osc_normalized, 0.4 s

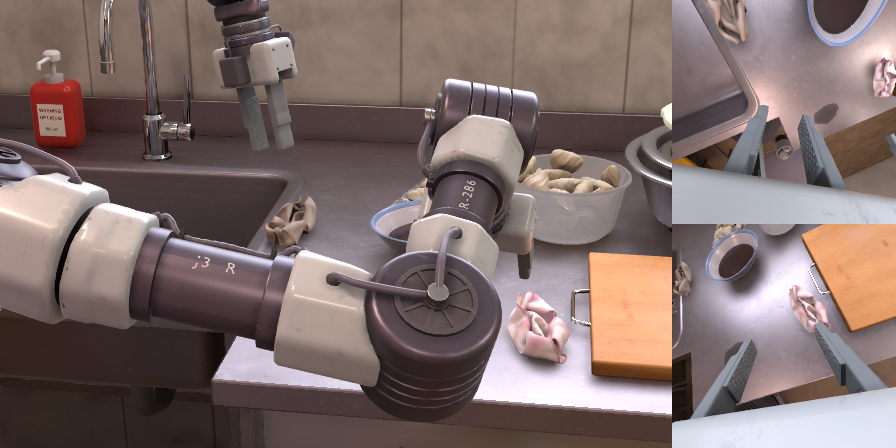R 631 -181 135, 53 46 -72, 62 -79 -5, 78. L 587 185 181, 7 -23 -97, 19 -95 24, 39. Camera -139 -1018 627, 53 77 -37, 82 -57 -2

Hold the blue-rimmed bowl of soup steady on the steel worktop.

[0.348, 0.088, -0.177, -0.280, 0.293, 0.050, -0.50, 0.518, 0.067, -0.314, -0.306, -0.085, 0.260, 0.31]
